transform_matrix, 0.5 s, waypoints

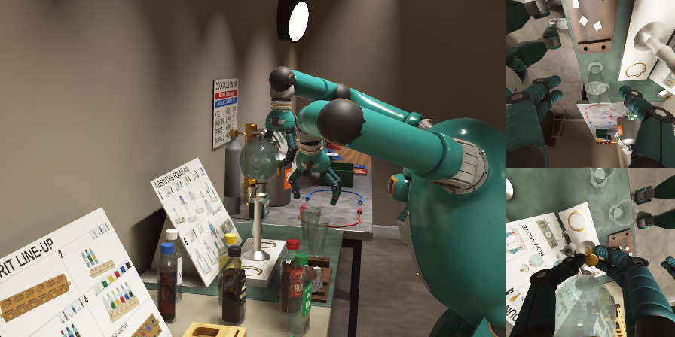R 501 -63 286, 0 0 -100, -97 26 0, 11, tips 0 -15 145, 12 13 146, -12 13 146. L 383 44 213, -7 -41 -91, 99 -16 0, 86, tips 0 52 146, 12 -51 147, -12 -51 146. Base. Camera 252 1646 555, 18 -97 -17, -98 -19 3
right matrix: -0.262 -0.965 -0.003 0.501 -0.965 0.262 0.005 -0.063 -0.004 0.004 -1.000 0.286; gripper: 0.011; thumb: 0.000 -0.015 0.145; index: 0.012 0.013 0.146; middle: -0.012 0.013 0.146
left matrix: 0.146 0.987 -0.066 0.383 0.898 -0.161 -0.410 0.044 -0.416 0.000 -0.909 0.213; gripper: 0.086; thumb: 0.000 0.052 0.146; index: 0.012 -0.051 0.147; middle: -0.012 -0.051 0.146
base: 0.000 0.000 0.000

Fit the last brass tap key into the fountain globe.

right matrix: -0.262 -0.965 -0.006 0.546 -0.965 0.262 0.000 -0.071 0.002 0.006 -1.000 0.292; gripper: 0.000; thumb: 0.000 0.000 0.137; index: 0.012 0.000 0.141; middle: -0.012 0.000 0.141
left matrix: 0.214 0.970 -0.120 0.397 0.841 -0.245 -0.483 0.016 -0.498 0.003 -0.867 0.153; middle: -0.012 -0.051 0.147
